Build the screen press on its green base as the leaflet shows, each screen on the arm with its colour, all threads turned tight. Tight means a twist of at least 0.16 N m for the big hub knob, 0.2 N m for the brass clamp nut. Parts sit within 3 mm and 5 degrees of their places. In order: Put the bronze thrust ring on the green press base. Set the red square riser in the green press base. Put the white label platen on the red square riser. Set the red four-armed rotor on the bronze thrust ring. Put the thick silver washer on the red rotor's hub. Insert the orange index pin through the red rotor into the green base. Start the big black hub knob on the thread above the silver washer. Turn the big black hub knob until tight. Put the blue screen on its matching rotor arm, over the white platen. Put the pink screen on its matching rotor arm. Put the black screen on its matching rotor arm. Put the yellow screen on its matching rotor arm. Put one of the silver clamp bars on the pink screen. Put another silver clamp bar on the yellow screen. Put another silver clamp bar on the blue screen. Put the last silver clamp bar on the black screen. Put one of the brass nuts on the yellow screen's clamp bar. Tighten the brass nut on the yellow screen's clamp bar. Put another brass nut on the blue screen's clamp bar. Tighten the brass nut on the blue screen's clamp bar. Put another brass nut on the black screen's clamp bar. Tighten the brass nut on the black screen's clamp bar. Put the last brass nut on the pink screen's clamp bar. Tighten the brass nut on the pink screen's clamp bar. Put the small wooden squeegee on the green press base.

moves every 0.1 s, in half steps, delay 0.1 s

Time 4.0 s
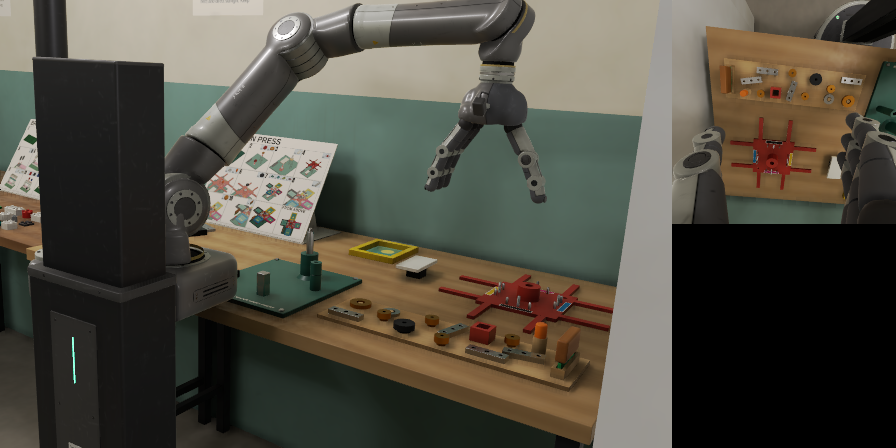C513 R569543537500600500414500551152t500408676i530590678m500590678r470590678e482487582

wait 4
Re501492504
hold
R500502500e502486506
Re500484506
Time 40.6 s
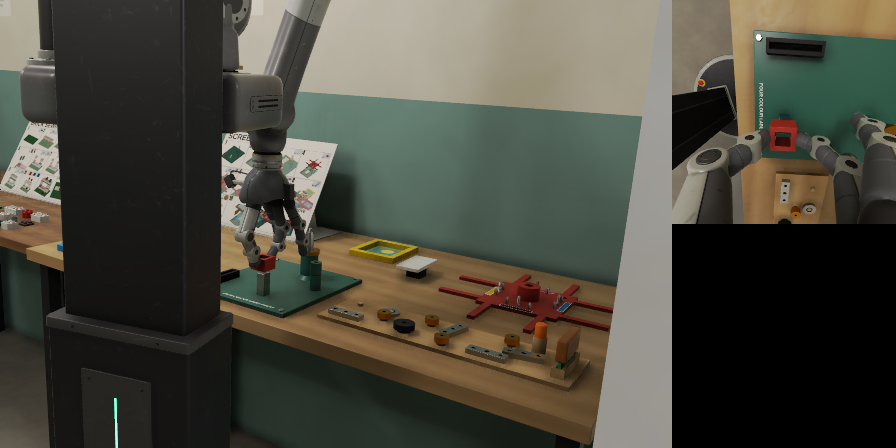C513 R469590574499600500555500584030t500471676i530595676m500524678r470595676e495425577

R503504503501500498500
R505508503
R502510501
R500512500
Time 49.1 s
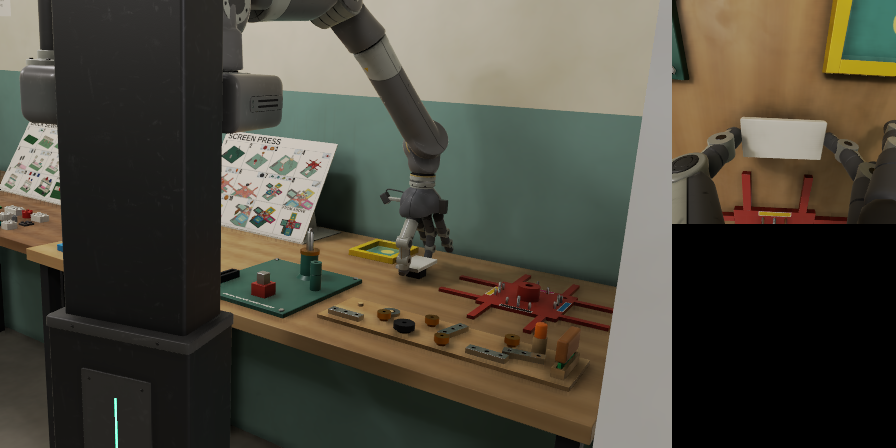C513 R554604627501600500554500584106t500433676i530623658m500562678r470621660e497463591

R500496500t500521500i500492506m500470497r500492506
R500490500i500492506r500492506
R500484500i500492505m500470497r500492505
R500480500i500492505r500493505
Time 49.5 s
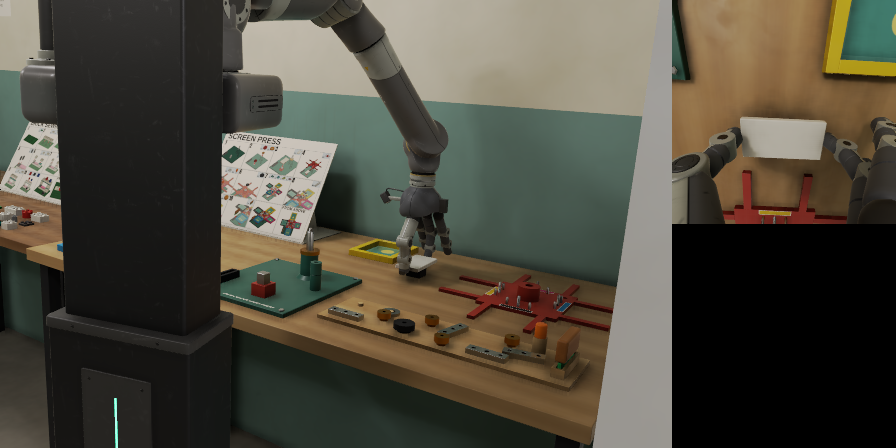C513 R554603627501600500554500584104t500434676i530613666m500561678r470612667e497462591

R500478500i500492505r500495503
R500478500i500492505r500496502
R500486500i500492505r500499500
Ri500493503r500498501
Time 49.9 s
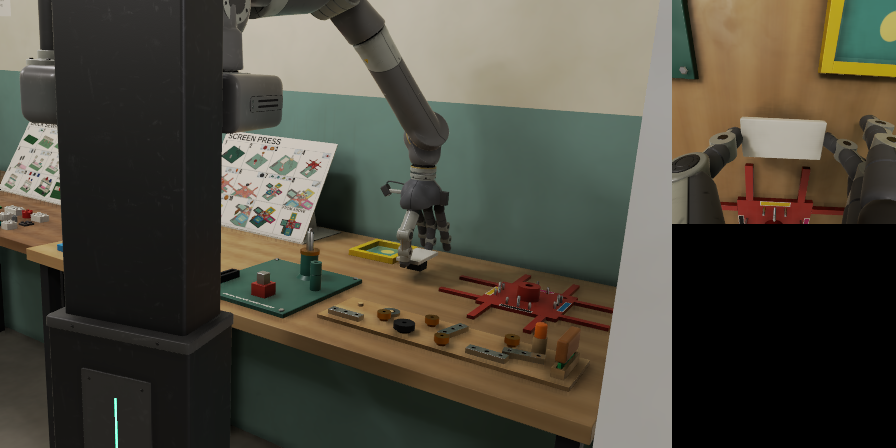C513 R554599627501600500554499584104t500434676i530603672m500561678r470604672e496458591

Ri500496502r500496502
R500498500
R498494499i500498501r500497502
R483474490m500469497r500497501
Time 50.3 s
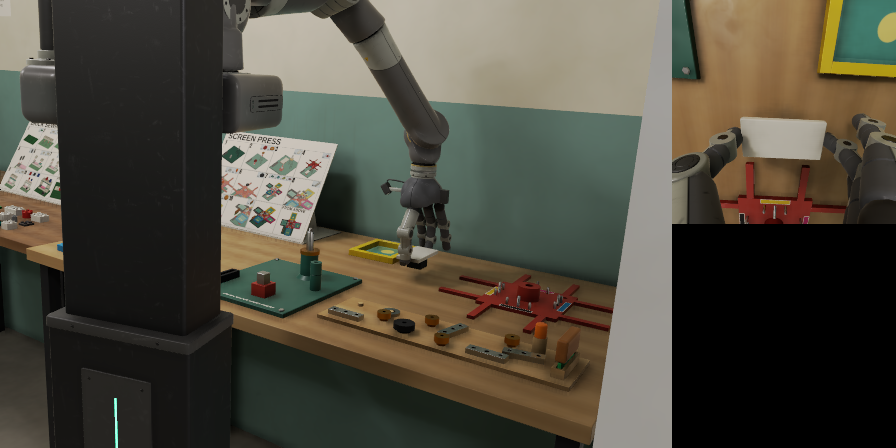C513 R554598627501600500554500584104t500434676i530597675m500561678r470601674e496457591

R465452479
R442450465
R422462452r500497501
R412472448
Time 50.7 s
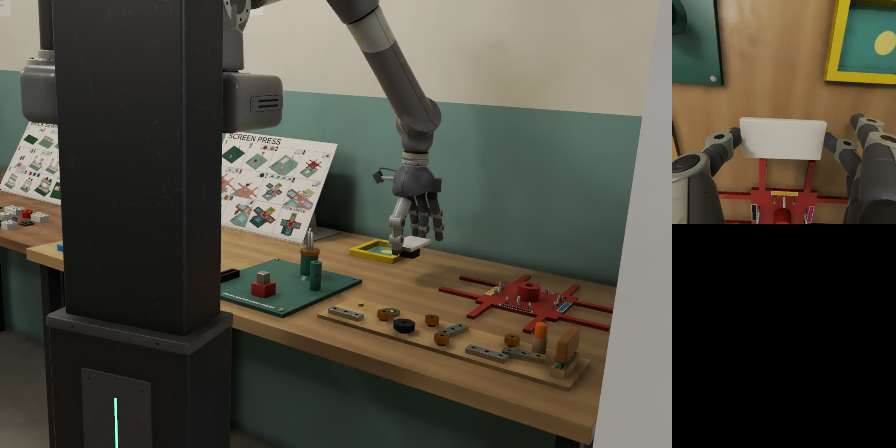C513 R547590623501600501554499584104t500434676i530595676m500561678r470597675e492445590

R412474448
R412476447499502502500
R412476447
R414476448e462448484
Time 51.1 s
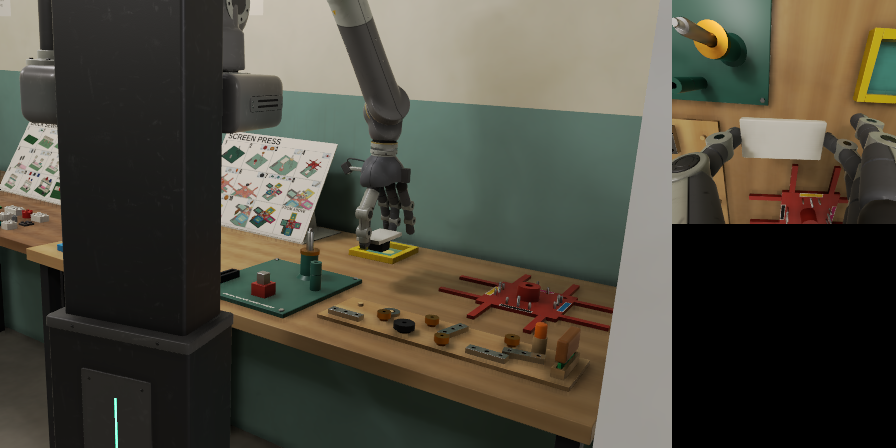C513 R527585611501600501554499584104t500434676i530595676m500561678r470595676e485429586

R412476448e461450482
R412476447e469452478
R412476447e472454475
R414476448e476456474
